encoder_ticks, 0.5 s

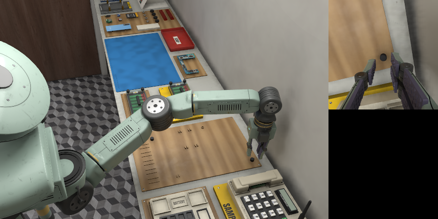R joints -25 107 94 52 74 97 -94, 886 -15 878, -1 0 -100, 92 -39 0, 27. Torso joints 551. Base. Camera 286 -618 1783, 28 69 -67, 93 -37 0
1762,3261,3118,2635,2892,3156,976,27,551,0,0,2048

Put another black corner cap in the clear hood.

1749,3244,3125,2660,2899,3133,962,28,551,0,0,2048
